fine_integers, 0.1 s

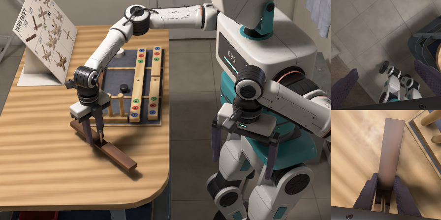R 583 -139 52, 0 -1 -100, -92 -39 0, 35. L 310 391 321, 0 0 -100, 67 -74 0, 128. Base. Camera 789 1193 1287, -25 -72 -65, -94 35 -3
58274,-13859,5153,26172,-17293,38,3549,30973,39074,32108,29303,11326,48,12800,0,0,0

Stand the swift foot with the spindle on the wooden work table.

58150,-13551,3886,26260,-17179,23,2549,30954,39069,32109,29302,11325,50,12800,-23,4,-1
